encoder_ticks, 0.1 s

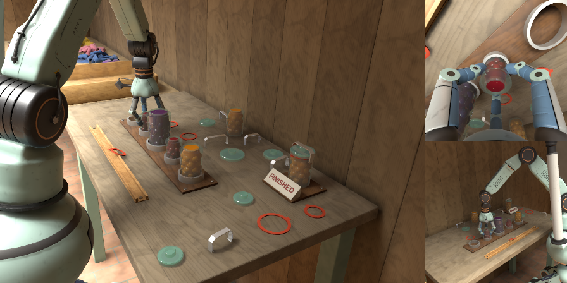R joints -45 28 104 -11 42 33, 325 352 58, 0 1 -100, 94 33 0, 39, tips 0 -28 146, 23 13 146, -24 14 146. Torso joints 216. Base. Camera -42 -721 491, 46 79 -42, 87 -50 2
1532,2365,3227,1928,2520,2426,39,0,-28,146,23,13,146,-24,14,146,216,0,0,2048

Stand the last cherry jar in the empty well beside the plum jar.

1533,2370,3228,1927,2514,2427,24,0,-1,134,-7,-6,126,6,-7,127,216,0,0,2048
